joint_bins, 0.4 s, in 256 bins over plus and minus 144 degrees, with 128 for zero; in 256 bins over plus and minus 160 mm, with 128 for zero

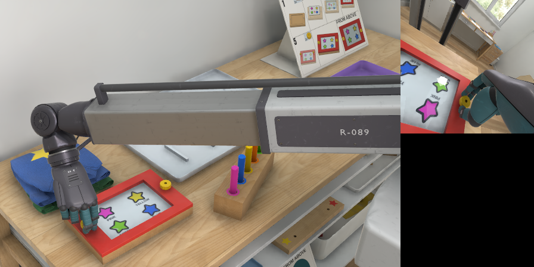R joints -30 78 319 26 -105 -134, 617 401 54, -1 -1 -100, -96 26 0, 19, tips 14 29 122, 23 63 123, 6 63 123, -8 28 64, -17 31 56. Torso joints 682. Base. Camera -114 811 842, 58 -59 -56, -70 -72 3

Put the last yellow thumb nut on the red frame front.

131 127 88 136 142 150 12 128 128 128 128 128 128 128 128 128 128 128 128 128 128 128 128 128 128 128
